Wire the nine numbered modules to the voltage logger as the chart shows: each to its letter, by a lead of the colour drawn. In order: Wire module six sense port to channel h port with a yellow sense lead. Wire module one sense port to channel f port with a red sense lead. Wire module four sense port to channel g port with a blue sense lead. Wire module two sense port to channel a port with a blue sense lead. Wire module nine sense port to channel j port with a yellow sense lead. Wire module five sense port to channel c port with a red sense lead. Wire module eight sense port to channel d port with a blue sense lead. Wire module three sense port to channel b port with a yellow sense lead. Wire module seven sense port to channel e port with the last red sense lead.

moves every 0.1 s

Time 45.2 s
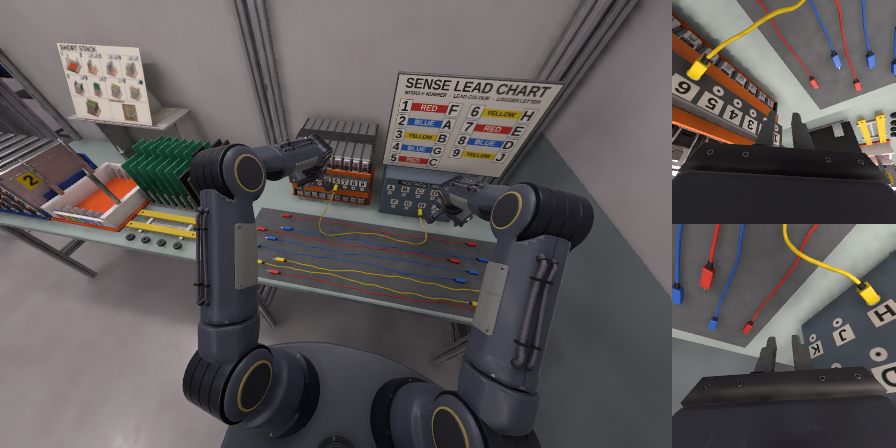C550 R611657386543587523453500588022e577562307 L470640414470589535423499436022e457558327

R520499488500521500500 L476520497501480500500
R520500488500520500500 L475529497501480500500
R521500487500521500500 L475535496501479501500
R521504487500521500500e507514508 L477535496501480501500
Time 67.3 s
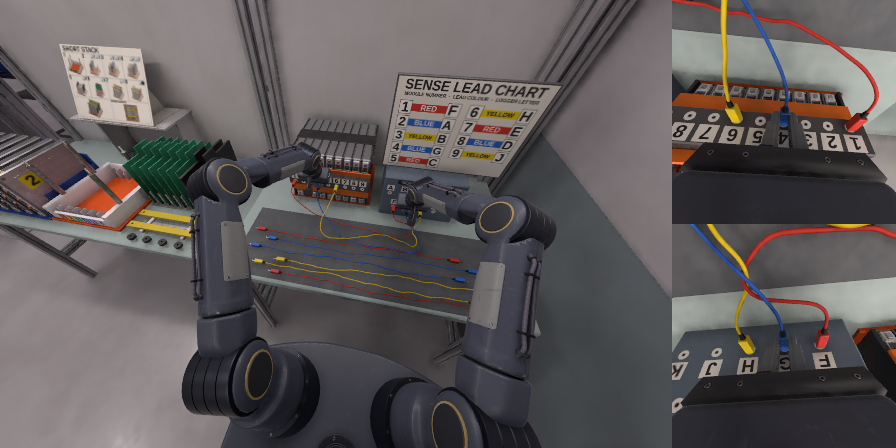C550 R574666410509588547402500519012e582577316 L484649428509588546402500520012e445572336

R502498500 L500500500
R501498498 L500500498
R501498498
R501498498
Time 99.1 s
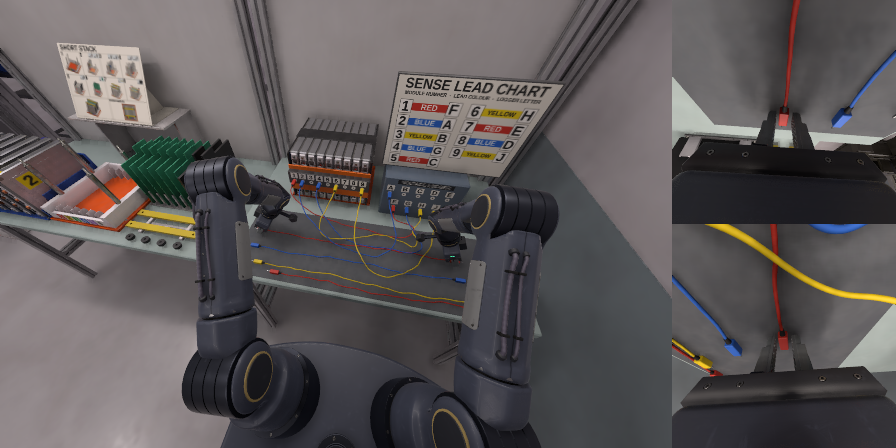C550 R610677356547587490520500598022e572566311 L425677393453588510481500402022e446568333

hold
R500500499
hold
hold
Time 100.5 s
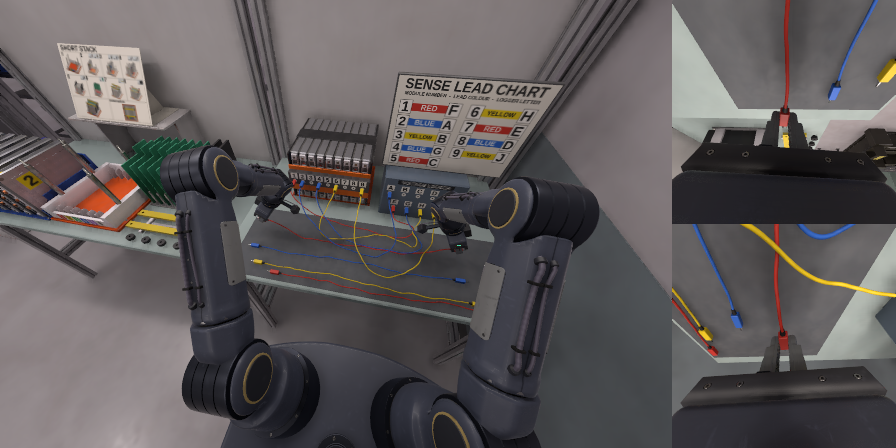C550 R607660359548588498504500600012e571555302 L432660394454587517465500406012e445558325

R485458512500480500500 L528459503500520500500
R484459512500479500500 L529459503500521500500
R485464513500480500500 L528464503500520500500
R485473514500480499500 L529473504500520500500
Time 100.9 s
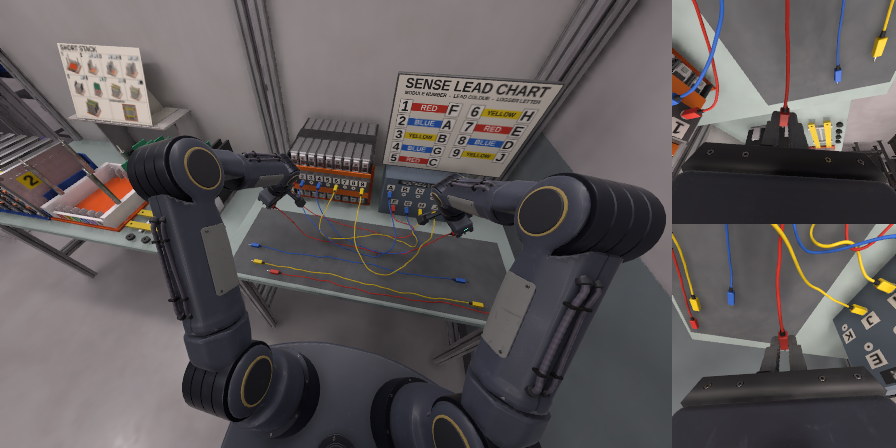C550 R600643365547588512475500597012e572547293 L443643396461587529440500420012e444549316

R485483513500480500500e506495491 L528484504500520500500
R484492513500480500500e507498494 L529493504500520500500
R485497513500479500500 L530496504500520500500
R484500513500479500500 L529499504500520500500
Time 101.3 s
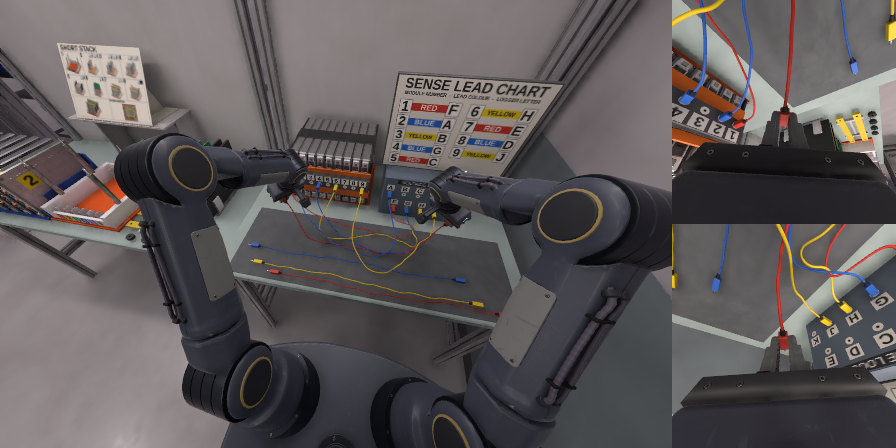C550 R594639371542587525448500586012e574545289 L455639398471587539420500440012e444547314

R485499513500480500500 L528499504500520500500
R484499513501480500500 L528500503500521500500
R484499513501479500500 L529500504500521499500
R485501514500479500500 L528501505500520499500
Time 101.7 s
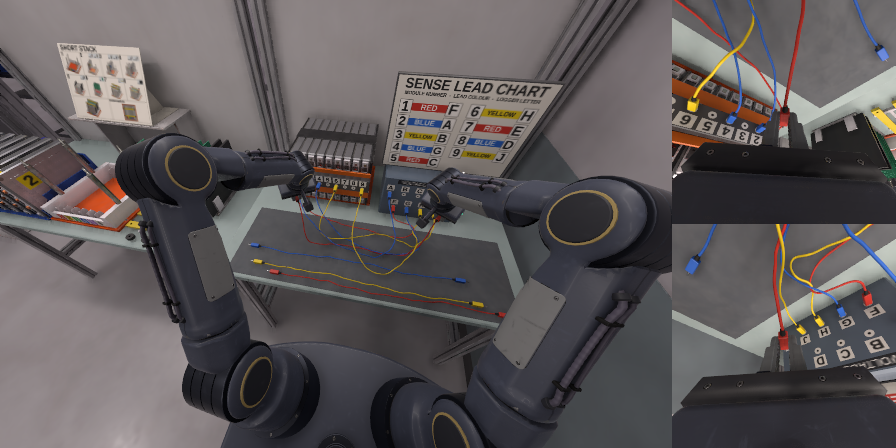C550 R587639376533587536426500567012e576546289 L467639400483587546406500466012e444548314

R485503517500479500500 L530502508500520500500
R486507523500480501500 L531507513500521500500
R488511528500480501500 L531511519500520500500
R489514531500480500500 L531514522500520500500
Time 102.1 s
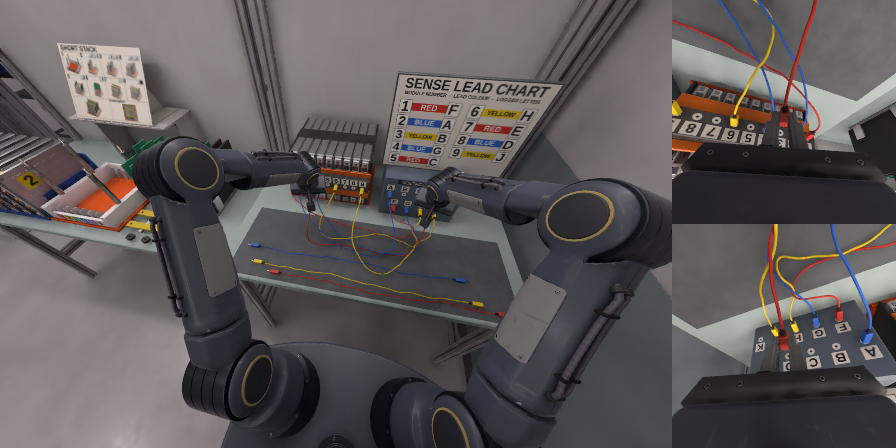C550 R582641384522587543411500546012e580550293 L478641404495588548400499491012e444552320

R490513530501481500500 L530513522501519500500
R491510524501484500500 L524511518501516499500
R494507517501489500500 L517507513501511499500
R497505510500494500500 L509504507
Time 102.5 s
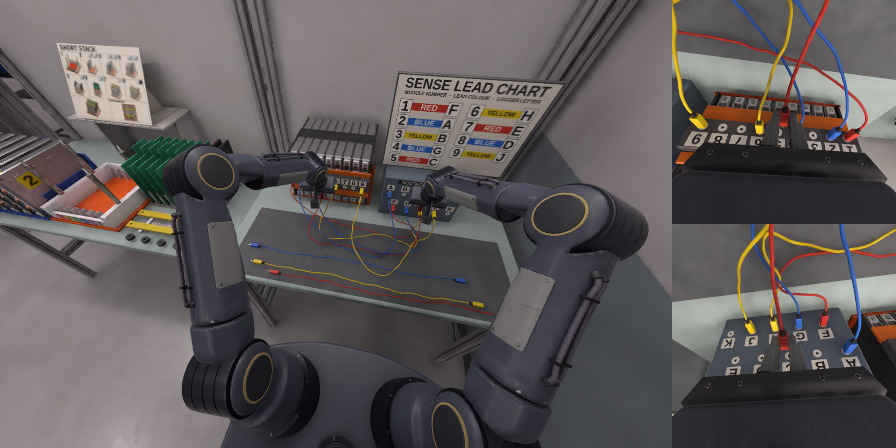C550 R578646396511587548402500521012e584558299 L489647413508587548401500517012e445560327

R499503505 L504502503500502500500
L501501501
hold
hold
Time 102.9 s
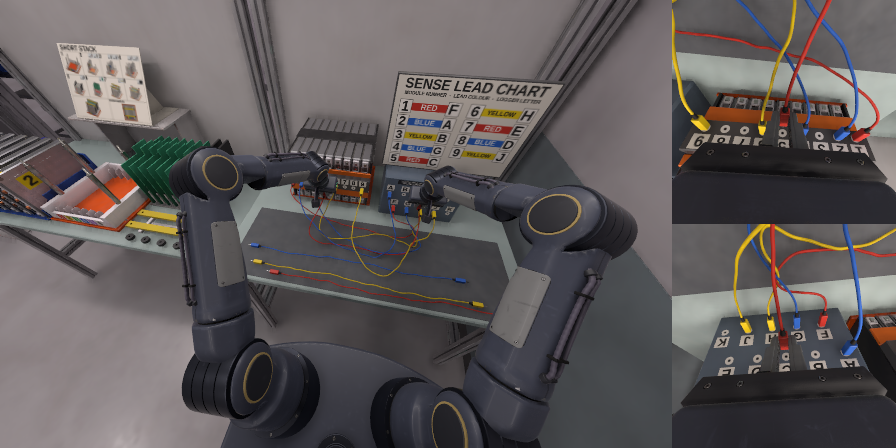C550 R578647398509587548402500519012e585560301 L491648414509587548402500519012e445562328

hold
R501501507 L501500507
R503502515 L502502515e501516512
R503502516 L502502516
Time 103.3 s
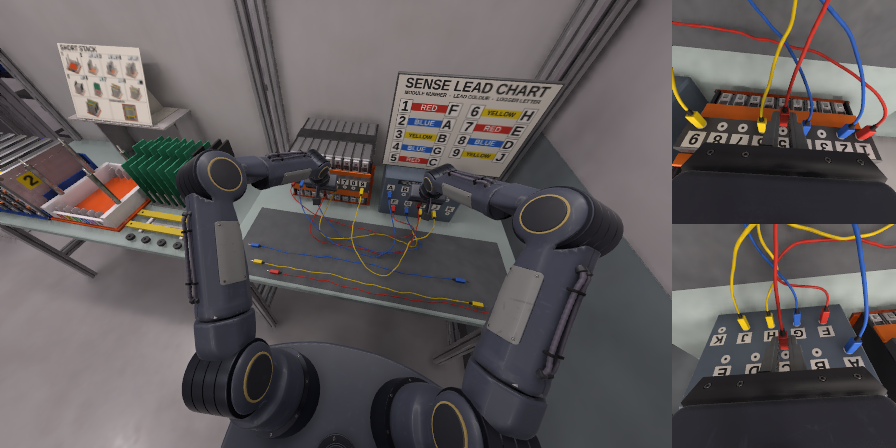C550 R579648402510588547402500520012e585562303 L491649419509588547402500519012e445564330

R502500511 L501500512
R501498508501500500500 L502497508
R502498507 L502499507
R502499509 L502500509
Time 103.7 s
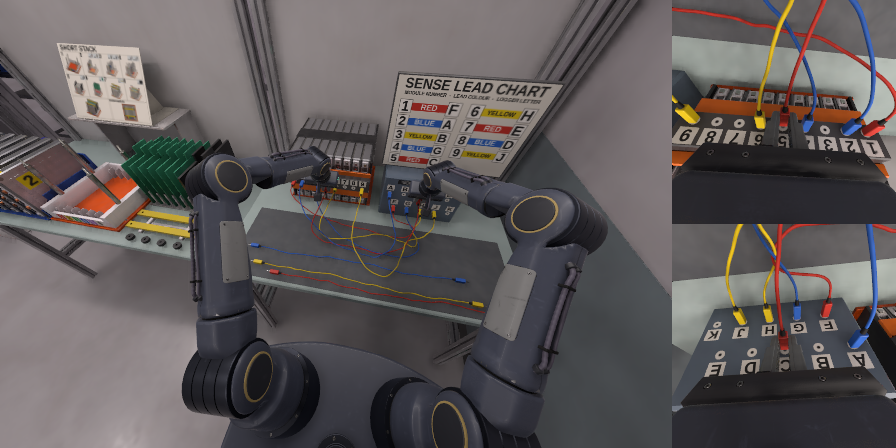C550 R579648406509588547402500520012e585565306 L492649423509588547402500519012e446568333

R502500511 L502499512
R503500513 L502499513
R503500513 L502499513
R502500511 L502499511
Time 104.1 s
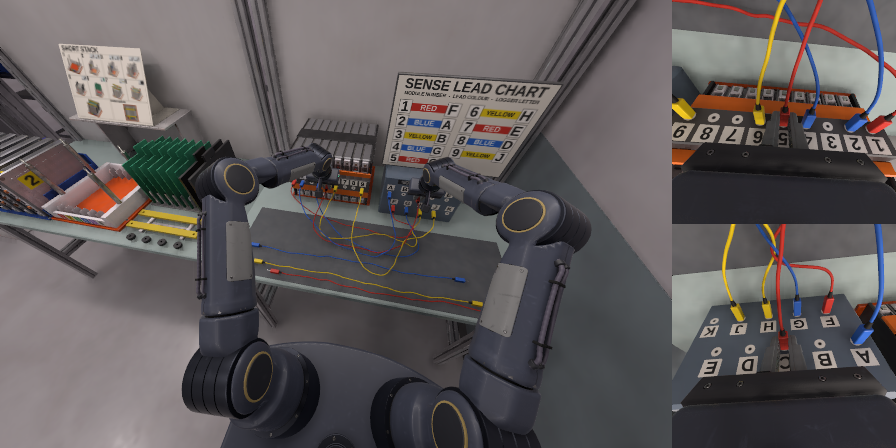C550 R580648409509588546402500520012e584569310 L493649427509588546402500519012e448572337

R502500509
hold
hold
hold
R501500504 L501499504
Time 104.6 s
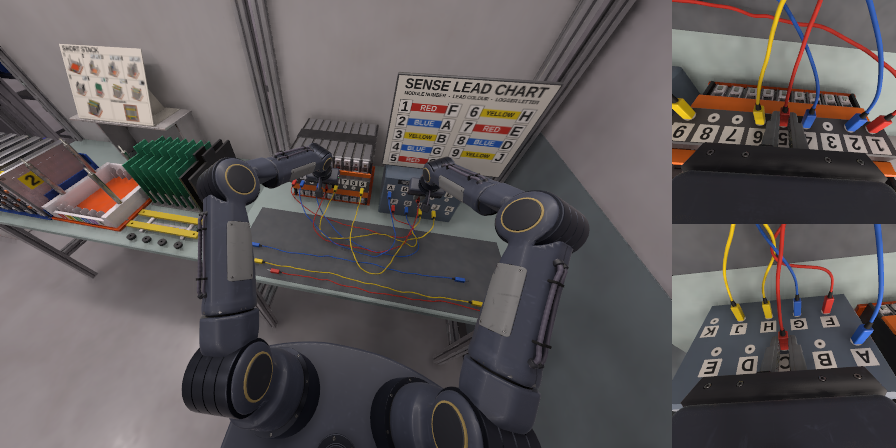C550 R580648410509588546402500520012e584569311 L493649427509588546402500519012e449572337

R500500500 L500499500
R500500499 L500499498
R499500499 L499499498
hold
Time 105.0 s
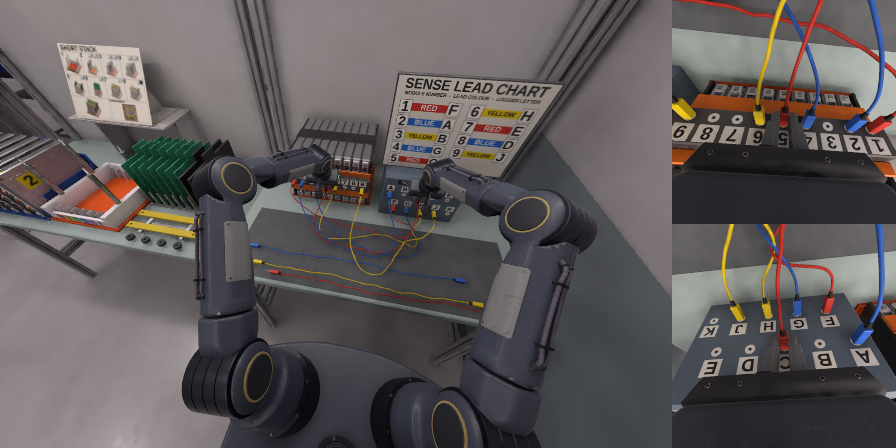C550 R580648408509588547402500520012e584567308 L492649425509588547402500519012e448570335

R500499499
hold
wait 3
R499499498
hold
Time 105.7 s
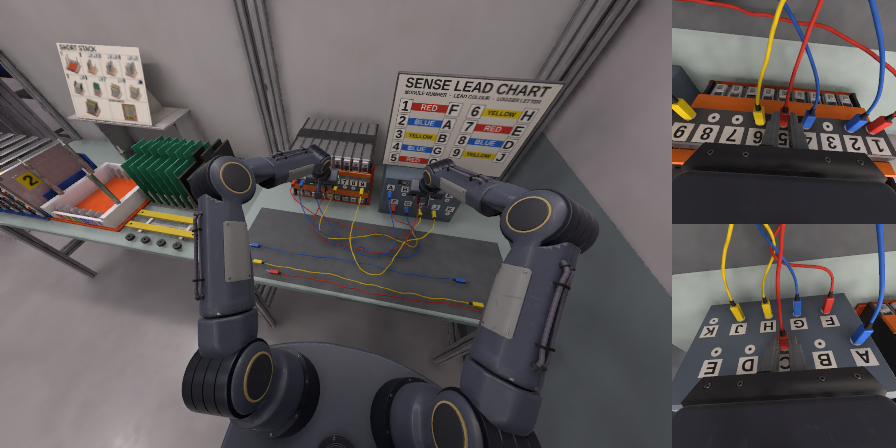C550 R580648408509587548402500520012e584567307 L492649425509587548402500519012e447570334

hold
R499499498500500500514 L500499498500500500514
R499499498500500500510 L500499498500500500510
hold
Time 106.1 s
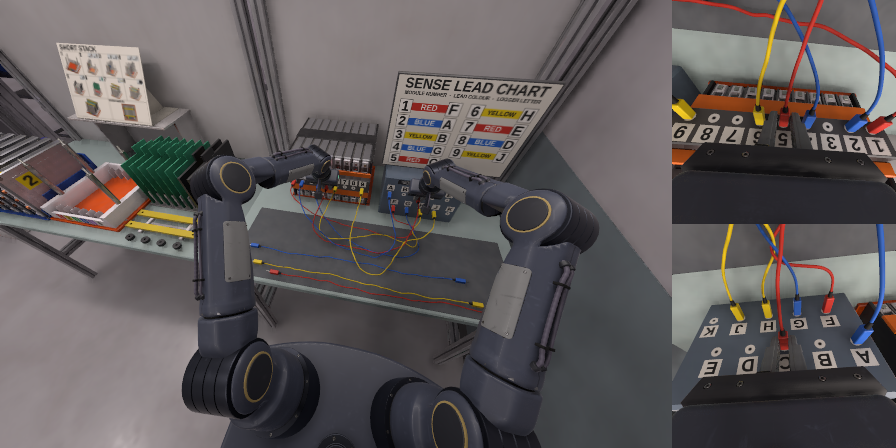C550 R580648407510587548402500520019e584567307 L492649424509587548402500519025e447570334

hold
hold
L500499499
R500498497 L499497497
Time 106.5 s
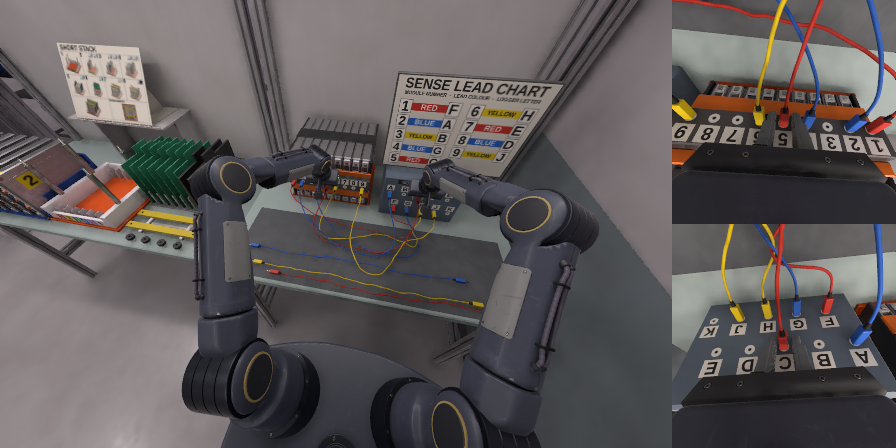C550 R580648407510587548402500520022e584567307 L492649424509587548402500519022e447570334

R499494495 L499494495
R500488489500501500500 L496488490500498500500
R500483481500504500500 L491483482500496500500
R503481471500509500500e498477481 L483480476500491500500
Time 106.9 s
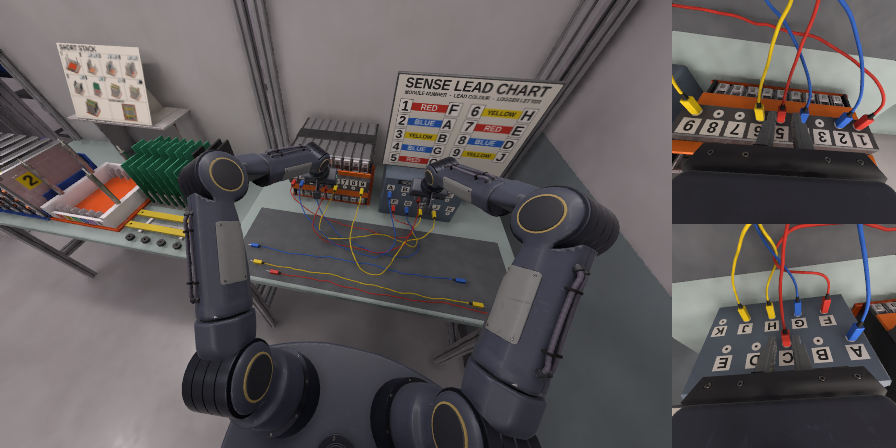C550 R580643402511587547403500523022e584562303 L490643419507587548401500515022e446565330

R506482465500515500500e495474478 L475482472500486500500
R510488465500518500500 L472489473500482500500
R512494467500520500500 L470494475500480500500
R513499469500520500500 L470498477500480500500
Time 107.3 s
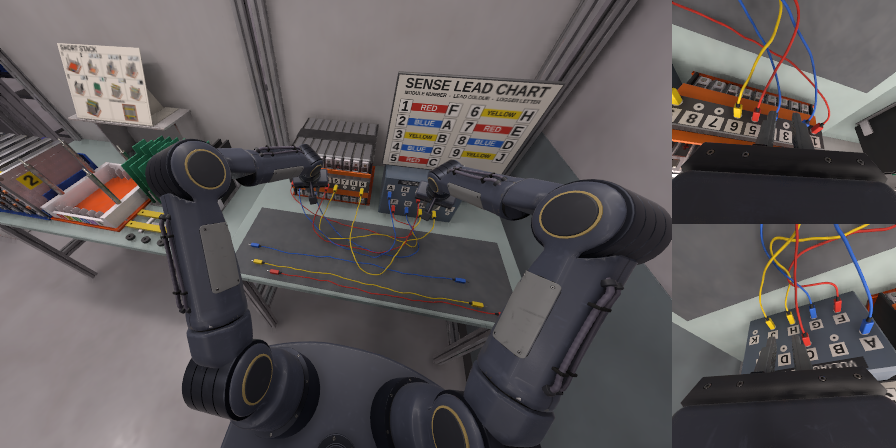C550 R584639389523587543412500548022e581552295 L478640409495587549401500489022e444554322

R513500470499521500500 L469499478499479500500
R513499470499520500500 L469499478499480500500
R512499470500520500500 L469499478500480501500
R513499469500520500500 L469500478500480501500
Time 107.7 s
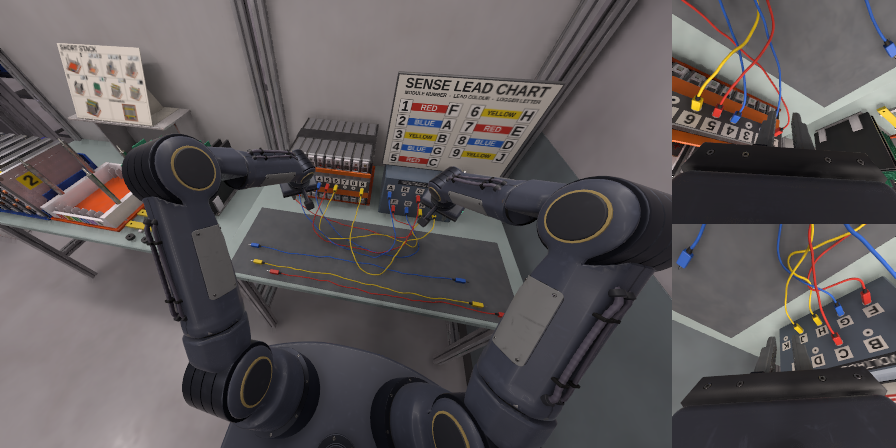C550 R589639377534587535429499571022e577547290 L465639401481587545408500461022e444548315

R513499470500520500500 L470500479500480500500e496494492
R513500470500521500500 L469500478500479500500
R513501470500521500500 L469499478500479500500
R513506469499521500500 L470504478500479500500
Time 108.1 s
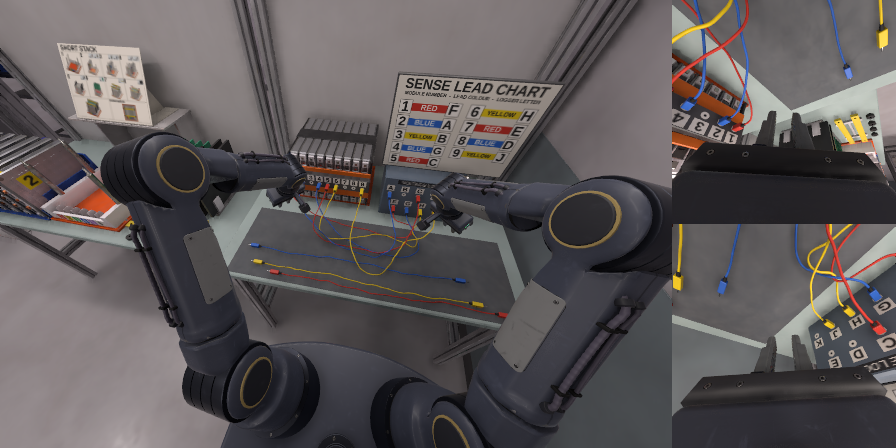C550 R595640365543587524453499588022e574544287 L453640392469587538423500436022e443546311

R513514470499520500500 L470513478500480500500
R513525470500520500500 L469524479500480500500
R513532470500520500500 L469532479499480500500
R514535469500521500500 L468535478499479500500
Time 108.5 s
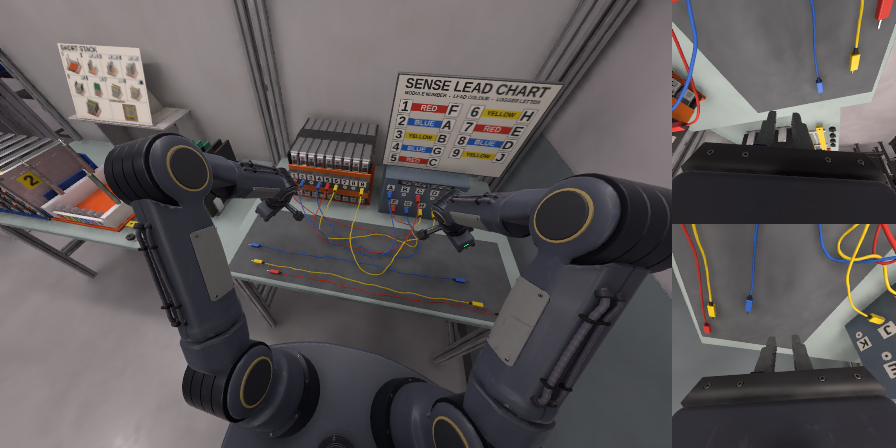C550 R600650352548587510480500598022e572544289 L440651384460588527444500417022e443546312

R514535470500521500500 L469534478500479500500
R513531470500520500500e501512515 L470530478500480500500
R512525471500519500500 L471525479500481500500
R511520473500517500500 L473520481500483500500
